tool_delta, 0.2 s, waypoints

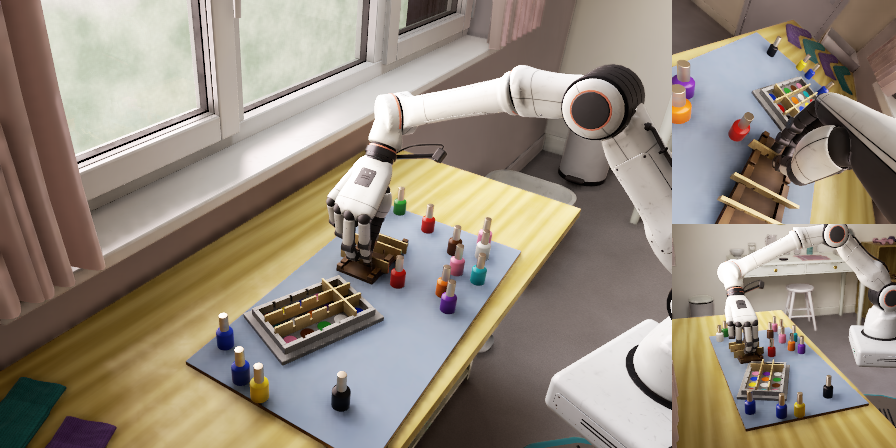R 86 731 1031, 0 100 0, -53 0 -85, 0, tips 21 56 176, 33 76 178, 9 76 178, -14 57 85, -30 58 77. Camera 782, 2 54 84, 100 -3 0

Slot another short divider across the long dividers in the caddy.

R500500498500500500500t502517493i498491497m499491496r500501497l500501497
